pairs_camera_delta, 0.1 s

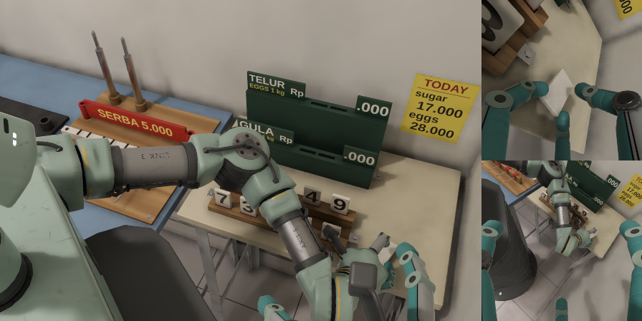R 107 153 426, -6 -10 99, 98 16 7, 142, tips 0 -82 147, 71 41 147, -71 41 147. L 277 190 889, 57 -14 81, 30 -88 -36, 38, tips 0 27 147, 25 -13 147, -24 -12 147. Base. Camera 836, -5 -67 -74

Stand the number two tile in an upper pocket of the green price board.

R: position x=+0 y=+0 z=+0 | L: position x=-1 y=-5 z=-4 grip=-15 thumb thumb_x=+0 thumb_y=+0 thumb_z=+0 index index_x=-12 index_y=+3 index_z=-4 middle middle_x=+13 middle_y=+2 middle_z=-4 | base forward=+0 left=+0 turn_left=+0.0
